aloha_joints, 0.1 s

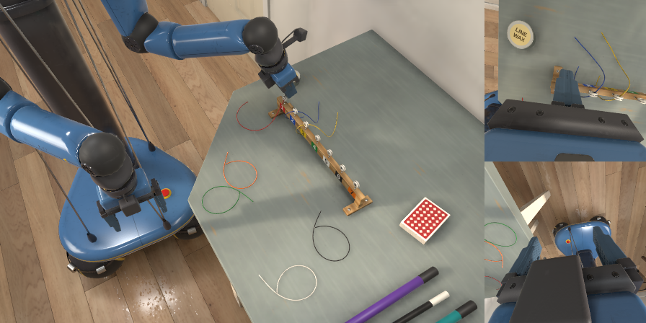R joints -36 31 68 0 -99 36, 515 99 887, 0 0 -100, 0 -100 0, 94. L joints 44 3 105 -15 -95 -133, 340 552 882, -2 34 -94, 100 7 0, 0. Torso joints 725. Camera 1013 194 1676, -55 17 -82, 40 91 -8
[0.775, 0.059, 1.825, -0.265, -1.650, -2.326, 0.00, -0.627, 0.538, 1.193, 0.000, -1.731, 0.627, 1.00, 0.725]

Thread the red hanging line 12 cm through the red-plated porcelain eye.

[0.775, 0.059, 1.826, -0.265, -1.650, -2.326, 0.00, -0.627, 0.537, 1.194, 0.000, -1.731, 0.627, 1.00, 0.725]
